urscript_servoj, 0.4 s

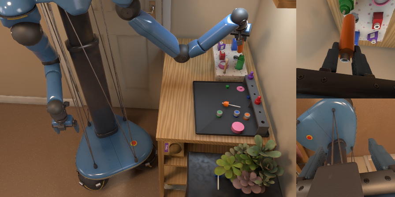R joints 8 -42 128 0 -94 12, 148 -225 727, -14 2 -99, -35 -94 3, 94. L joints 67 38 96 -29 -109 49, 216 789 1048, -29 49 -82, -76 -64 -12, 30. Torso joints 637. Base. Camera 1098 -107 1821, -65 25 -72, 40 91 -5
servoj([0.1411, -0.7331, 2.2343, 0.0019, -1.6409, 0.2157]) # right
rq_move(0) # right
servoj([1.1623, 0.6574, 1.6842, -0.5120, -1.9047, 0.8631]) # left
rq_move(173) # left
set_torso([0.637])
set_base([0.000, 0.000, 0.0000])

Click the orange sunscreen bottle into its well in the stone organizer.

servoj([0.1425, -0.7322, 2.2335, 0.0011, -1.6415, 0.2143]) # right
servoj([1.2628, 0.8008, 1.2479, -0.5233, -1.8050, 1.1198]) # left
rq_move(200) # left
set_base([0.000, 0.000, -0.0001])
